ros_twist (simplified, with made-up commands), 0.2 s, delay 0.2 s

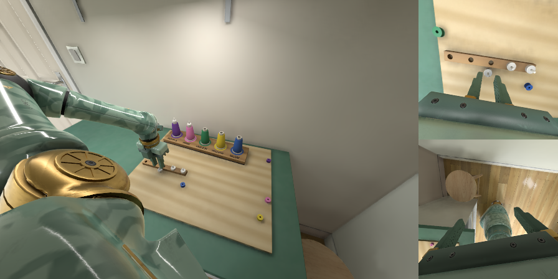R 388 -326 220, 0 0 -100, -65 -76 1, 110. L 257 523 67, 0 0 -100, 44 -90 0, 26. Base. Head 48 39. Camera 138 64 546, 52 58 -63, 74 -67 0

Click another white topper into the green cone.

right_twist: {linear: {x: 0.000, y: 0.000, z: 0.000}, angular: {x: 0.00, y: 0.00, z: 0.00}}
right_gripper: {position: 0.110}
left_twist: {linear: {x: 0.001, y: 0.000, z: -0.052}, angular: {x: 0.00, y: 0.03, z: 0.00}}
left_gripper: {position: 0.020}
cmd_vel: {linear: {x: 0.000, y: 0.000}, angular: {z: 0.00}}
head: {pan: 0.00, tilt: 0.00}
